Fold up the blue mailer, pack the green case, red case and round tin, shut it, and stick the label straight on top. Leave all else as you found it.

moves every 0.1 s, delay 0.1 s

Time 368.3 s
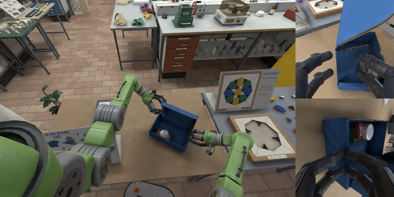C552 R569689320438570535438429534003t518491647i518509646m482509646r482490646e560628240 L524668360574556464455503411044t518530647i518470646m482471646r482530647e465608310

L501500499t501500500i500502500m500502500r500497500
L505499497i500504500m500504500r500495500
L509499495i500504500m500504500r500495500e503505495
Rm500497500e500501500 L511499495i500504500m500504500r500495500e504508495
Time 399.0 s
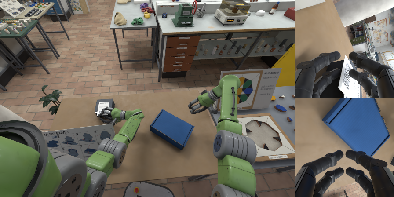C552 R571665354458591504411460478003t518491647i518510647m482509647r482490647e570607279 L425688360405526517483410541012t518514646i518485646m482487647r482515646e465634284

Lt500496500i500504500m500505500r500496500
Lt500496500i500504500m500505500r500496500
Lt500496500i500504500m500505500r500496500
Lt500496500i500505500m500505500r500496500
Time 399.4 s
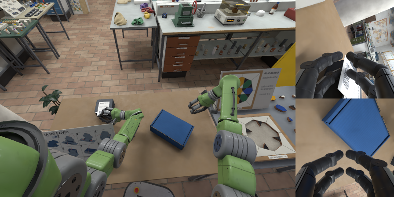C552 R571665354458591504411460478003t518491647i518510647m482509647r482490647e570607279 L425688360405526517483410541002t519508646i518490646m482493647r482510646e465634284

Lt500496500i500505500m500503500r500495500
Li500505500m500501499r500501500
Lt500496498i500507497m500509496r500492497
L500499498t500495497i500509495m500511495r500490495
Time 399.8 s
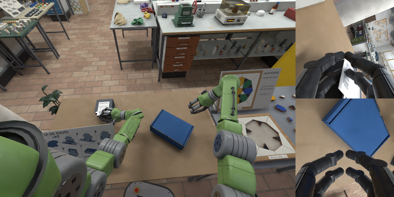C552 R571665354458591504411460478003t518491647i518510647m482509647r482490647e570607279 L425688360405526518483410541000t519506647i518493647m482494647r482509647e465634284

Lt500498498i500503497m500506497r500495497
Lt500498499m500505498r500495498
hold
hold
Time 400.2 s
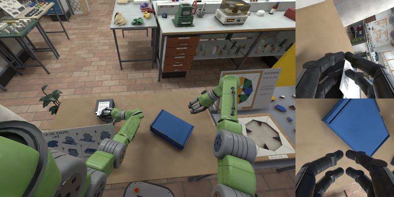C552 R571665354458591504411460478003t518491647i518510647m482509647r482490647e570607279 L425688360405526517483410541000t519506646i518493646m482496646r482510647e465634284

Re501495502 L500495498e501492504
L501491498
L502484497i500504499
L502478496
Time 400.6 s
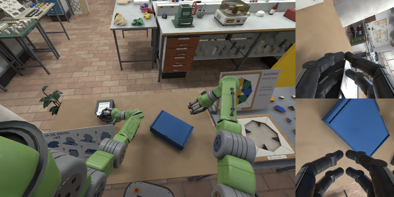C552 R571667354458591504411460478003t518491647i518510647m482509647r482490647e570608279 L426687360405526517483410541000t519506646i518493646m482496646r482509647e465634283

L504468495
L505462494
L507458493
L507459493
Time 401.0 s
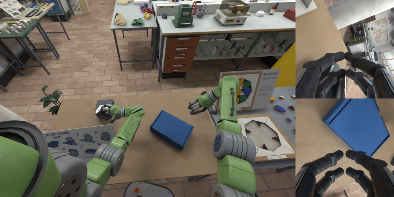C552 R571666354458591504411460478003t518491647i518510647m482509647r482490647e570608279 L428672358405527518482410541000t519506646i518493646m482496646r482509647e463633276

L504473495
L501489498
hold
hold
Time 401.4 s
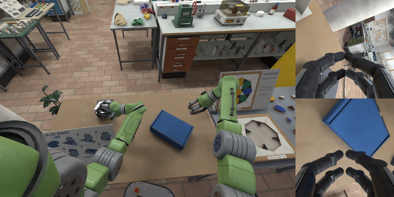C552 R571666354458591504411460478003t518491647i518510647m482509647r482490647e570608280 L429665357405527518483410541000t519506646i518493646m482496646r482509647e463632275

hold
hold
hold
hold
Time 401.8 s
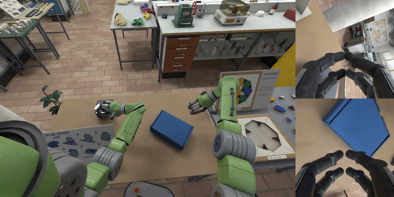C552 R571666354458591504411460478003t518491647i518510647m482509647r482490647e570608279 L429665357405526518483410541000t519506646i518493646m482496646r482509647e463632274

hold
R497501500499496499500 L515497501500503501500
R495502501499491498500 L532494503499507501500
R495502502499490498500 L546493503498510502500
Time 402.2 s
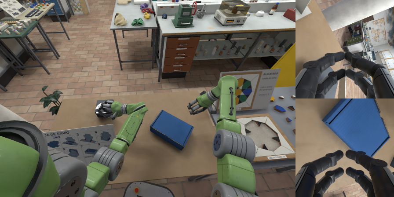C552 R570667355459591500412461473003t518491647i518510647m482509647r482490647e570607281 L436664358406525522486410542000t519506646i518493646m482496646r482509647e465632274

R494502502499489498500 L554493500498511502500
R493502502499487498500 L558495495498511502500
R492503502499485498500 L559497491498511502500
R490504502499485497500 L559498489498512502500
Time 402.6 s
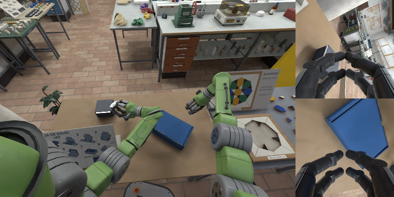C552 R567669356462592491418462458003t518491647i518510647m482509647r482490647e569605287 L459662357410523536496411546000t519506646i518493646m482496646r482509647e471631273

R490504503499485497500 L558499488498512502500
R490503503499484497500 L558500486497512502500
R491503503499484497500 L559500485497512503500
R490504502499484497500 L558501484498512502500
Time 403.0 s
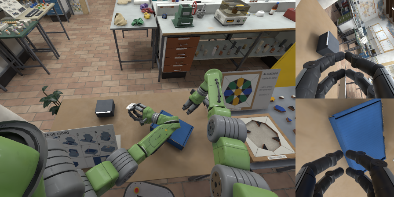C552 R564671357469593481428464441003t518491647i518510647m482509647r482490647e566602294 L485661351417521551508413549000t519506646i518493646m482496646r482509647e479630271

R491504502499485497500 L557502482497512502500
R492503502499487498500 L557502481497513502500
R493502501499489498500 L558502480497513502500
R493502501500489498500 L557501481498513502500
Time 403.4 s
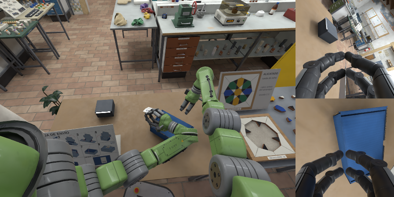C552 R561673358476594474440465428003t518491647i518510647m482509647r482490647e563600299 L509662344427521565520416550000t519506646i518493646m482496646r482509647e489628269

R494502501500490498500 L556502481498513502500
R495501500500494499500 L551503481498511502500
L545503481498508501500
R499499498 L534503483498505500500
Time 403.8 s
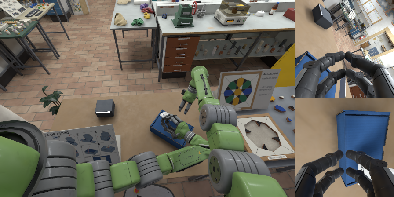C552 R559674359481594471447465423003t518491647i518510647m482509647r482490647e561599302 L531664336437520575531418548000t519506646i518493646m482496646r482509647e502624267

L523503486
L511502492
hold
hold
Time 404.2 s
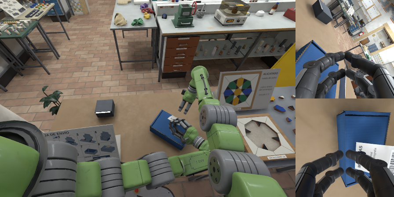C552 R559674359480594472446466423003t518491647i518510647m482509647r482490647e560599302 L538665333438521576531418548000t519506646i518493646m482496646r482509647e508621266

hold
L499499499500500500500
hold
hold
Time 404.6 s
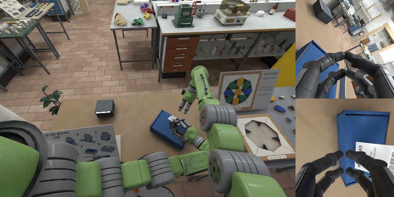C552 R559673359481594472446466423003t518491647i518510647m482509647r482490647e561599301 L538665333438521576531418548000t519506646i518493646m482496646r482509647e508621266

hold
hold
R498498498
hold
R498499498 L498500499
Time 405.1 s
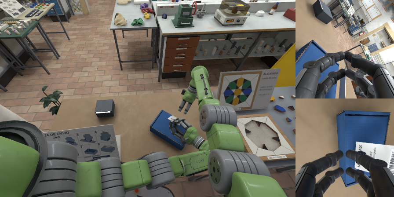C552 R559673359481594472446465423003t518491647i518510647m482509647r482490647e561599301 L538665333438521576531418548000t519506646i518493646m482496646r482509647e508621266

R496501496498500501500 L498508498501501501500
R493503494497500502500 L499515497
R491505493496501503500 L499515498
R491506492495501503500 L499512499
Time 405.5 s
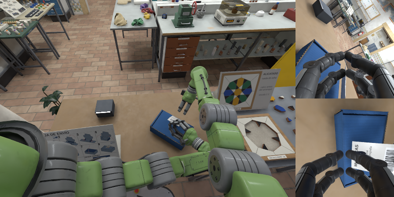C552 R557675358479593469447462424003t518491647i518510647m482509647r482490647e561598303 L538669332439519577533418547000t519506646i518493646m482496646r482509647e511621267

R491506492495500503500 L498510498499500500500
R490506491496500503500 L497508496498500501500
R489507487e497512496 L496508495497500501500
R488509483e494527483 L495508494497500502500e501502499
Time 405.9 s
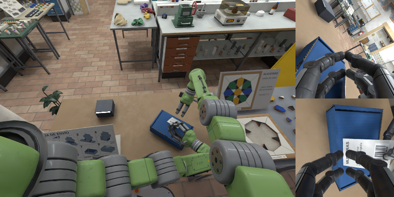C552 R554678354474589463448454427003t518491647i518510647m482509647r482490647e560598304 L537673331438520576534419548000t519506646i518493646m482496646r482509647e512620266

R488510482500500500500 L495507494497500502500
R490511483 L496507494497500502500
R492510487 L497505496498500501500
R494510491 L497504497498500501500
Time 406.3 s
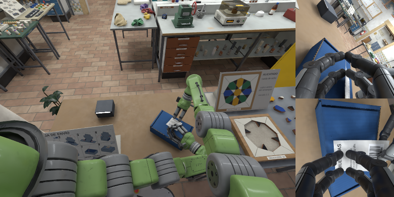C552 R550683349474589463448455427003t518491647i518510647m482509647r482490647e558608297 L536678330438521575536422552000t519506646i518493646m482496646r482509647e513622267

R496508495 L498502498
R497508496 L498501499
R498506498
R499504499
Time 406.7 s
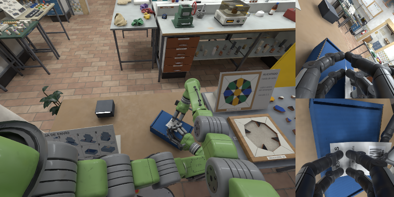C552 R548687347474589462448454428002t518491647i518510647m482509647r482490647e557609297 L536679329438522575537423553000t519506646i518493646m482496646r482509647e513622266

hold
L499499499
Rt500497501
Rt500496501
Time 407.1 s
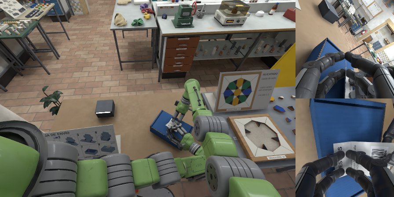C552 R548688347474589462448454427001t518493646i518510647m482509647r482492646e557609297 L536679329438522575537423553000t519506646i518493646m482496646r482509647e513621266

Rr500498501 Lm500504498
R499502497t500495502 Lt500502500i500500499m500500499r500499499
R499503497 Lt500508500i500493500m500491500r500505500
Rr500497502 L498499498t500512500i500489500m500486500r500510500
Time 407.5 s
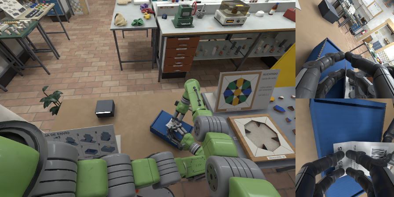C552 R548688347474589463448454427001t518493645i518510647m482509647r482492646e557609297 L536679329438522575537423553000t519507646i518493646m482495646r482509647e513621266

Rt500494503 L497499497i500489501m500487500
Rt500493503r500496502 L495498494m500489500
Rr500494502 L494497492m500493500
Rt500491504 L491497489m500495500
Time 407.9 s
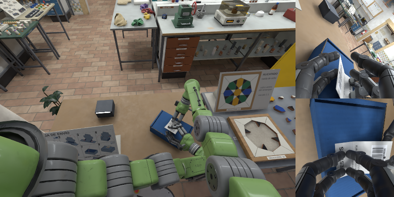C552 R548688347474589463449454427000t518494645i518510647m482509647r482494646e557609297 L535679328438522575537423553021t518518646i518482646m482481646r482518647e510623265

Rr500493503 L489498486500501500500
Rt501490504r500493503 L485499482499502499500m500499500
L483501479498505496500m500502500
L481507481495511492500m500503500
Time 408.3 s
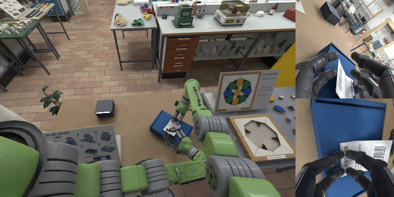C552 R548688348474589463448455427001t518492646i518510647m482509647r482492646e557609298 L530678322440524576537423553021t518519646i518481647m482478646r482519647e497630260

Rt500491503 L481513486493518488500m500503500
R499503498r500494502 L482516491491523485500
Rt500490504 L484518494490525483500
Rr500493502 L485520497490526483500
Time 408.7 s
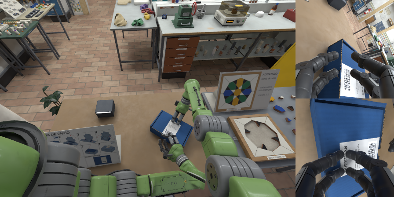C552 R549688348474589463448454427002t519492646i518510647m482509647r482491647e558609298 L524684317469543585536423552021t518519646i518481647m482481646r482519647e466637254

L486521499490527483500
L489521502489527482500
Rt500490503 L491522505489526482500
L493521507490524484500
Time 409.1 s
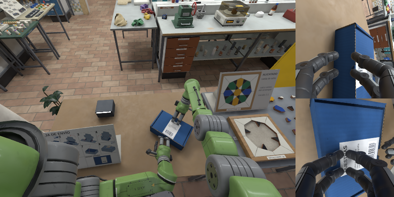C552 R549688348474589463448455427002t519491647i518510647m482509647r482491647e558609298 L521692317508558581536422552021t518519646i518481647m482481646r482519647e444636250

L496518508492521486500
L500513509495515489500
Rt500490503 L503508510498508493500
L504505509
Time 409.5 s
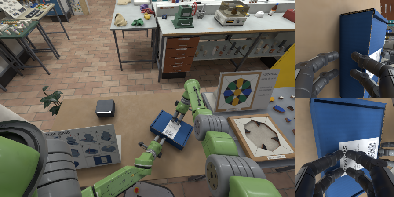C552 R549688348474589463448455427003t519491646i518510647m482509647r482490646e558609298 L521700321544561566536421550021t518519646i518481647m482481646r482519647e436633239

Rt499490504 L503503507
Rt499489504 L502502504
hold
Lt500501501
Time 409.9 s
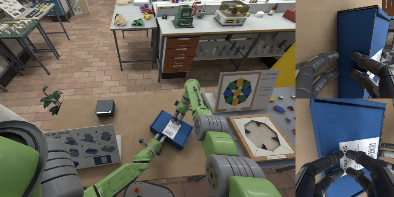C552 R549688348474589463448455427003t519491646i518510647m482509647r482490647e558609298 L522701323545561565535421550021t518518646i518481647m482481646r482518646e438633239

hold
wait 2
R498499496r500495503 Lt500502501
R496495494
R491496488501499499500t499492503
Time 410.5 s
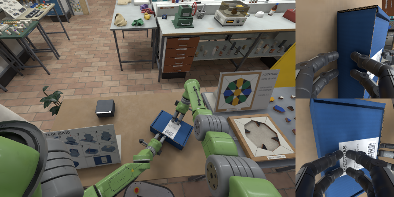C552 R549687347474589463448455428006t518487648i518510647m482509647r482487648e558610296 L522701323545561565535421550021t518518647i518481647m482481646r482519646e437633239

R488498483503499498500t500496501r500501499
R489503483502500499500t500501500r500504498 Lt500503500
R492509486t500508498r500505498 Lt500504501
R495512490t499512497 Lr500503501
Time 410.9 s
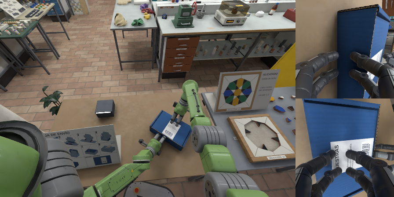C552 R546685344478592467447460425018t519476651i518510647m482509647r482488648e555615289 L522701322545561565535421550019t519516646i518481647m482481646r482516645e437633239

R496513492t499515496r500502499 Lt500506502
R497512495t500516496 Lt499507502r500505502
R498511497t500517496 Lr500506502
R499510498t500517496 Lt499508503r500507503
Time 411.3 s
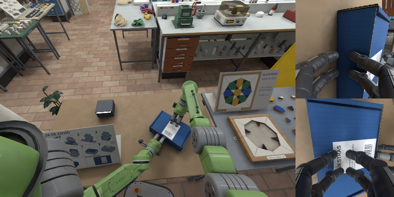C552 R546687344478592467447460425011t519483648i518510647m482509647r482491647e555614290 L521701322545561565535421550019t519516645i518481647m482481646r482515645e437633239

R500508498t499515496 Lt500509503r500508503
R499507496t499514496 Lr500509503
R498506495t499512496 Lt500510503r500509503
Rt499511496 Lr500510503
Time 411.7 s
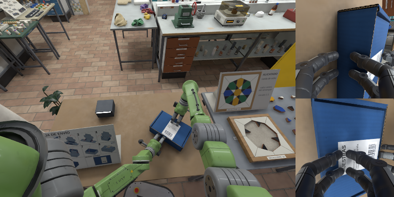C552 R547687346478591466447459425003t518490647i518510647m482509647r482491647e556613292 L521701322545561565535421550019t518516646i518481647m482481646r482516645e437633238

Rt500511496 Lt500510503
Rt500511495 Lt500510503r500510503
Lt500511503r500511503
hold
R498504495500502500500 L503499501r500512504
R498503495503503499500 L502499500t500511503
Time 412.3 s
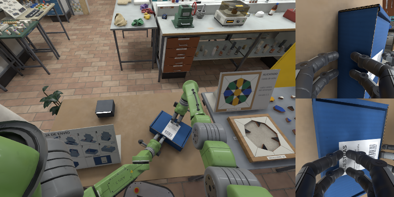C552 R547688346478592467447460426002t518491647i518510647m482509647r482491647e556614291 L521701322545561565536421550021t518519646i518481647m482481646r482518646e436633238

R498503495507502496500
R497503494511501492500t499509496
R496503493514500490500
R495504493515500490500t500507496r500498501
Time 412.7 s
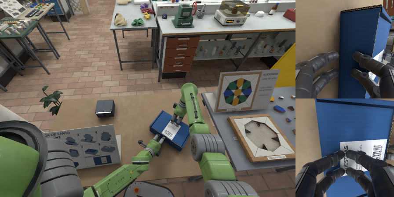C552 R547688345488598482442478421001t518493646i518510647m482509647r482492646e553622280 L521702321545562565536421550025t518522647i518481647m482481646r482520648e436633238

R496504494514500490500 Lt500506501r500509501
R496504494514500490500t500506497 Lt500505501r500508501
R497504495514500490500t500499501 L502499501t500502501
R498504496515500489500t500495503i500499500r500497502 Lt500499500i500501500m500501500r500499499
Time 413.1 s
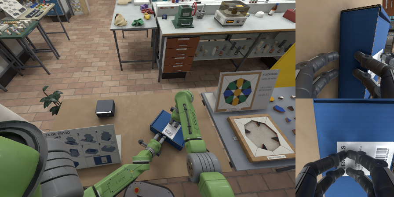C552 R547688345503600503441504419000t518496644i518510647m482509646r482491646e550630267 L522701322545561565535421550028t518525648i518481647m482481646r482524648e437633239

R499504496515500489500t500495502r500498501 Lt500492497i500507498m500507498r500489496
R499503496514500490500t500496501r500500499 Lt500487495i500512496m500512496r500482494
R500503497509500493500r500501499 Lt500496499i500498500m500499500r500497499
R501503499504500497500m500502501 Li500494502m500494502r500504502
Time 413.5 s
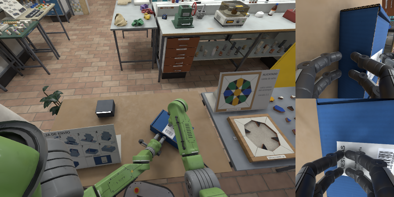C552 R546688345516596521443526422001t518491646i518508646m482508646r482490647e548635256 L522701322545561565535421550011t518515645i518488644m482489644r482512644e437633239

Ri500502501
Rm500503501
Ri500503501 Lr500501500
R501503499
Rm500503501 L501500500
Rm500504502
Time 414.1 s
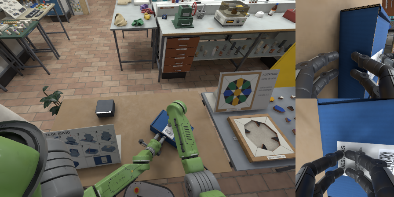C552 R546688344516596522443527422001t518491646i518508646m482508646r482490646e548635255 L522701322545561565535421550021t518519646i518481647m482481647r482519647e437633239

Ri500504501 L501501500
Ri500504502
L500500500
Ri500504502m500505502
R502499500498501501500i500505502m500505503 L497497496t500506500i500494500m500494500r500506500
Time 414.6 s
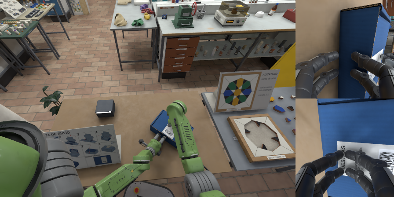C552 R546688345516596522443527422001t518491646i518508646m482508646r482490646e548635255 L522701322545561565535421550021t518519646i518481647m482481647r482519647e437633239

R504493502494502504500 L492493490t500511500i500489500m500489500r500511500
R504491502490502507500i500504502 L487487484t500516500i500484500m500484500r500516500
R501495500487501509500i500499500m500501500 L483480482t500517500i500482500m500482500r500518500e476492485
R499503497489500509500i500497499m500497498 L481475482t500517500i500482500m500482500r500518500e474492482
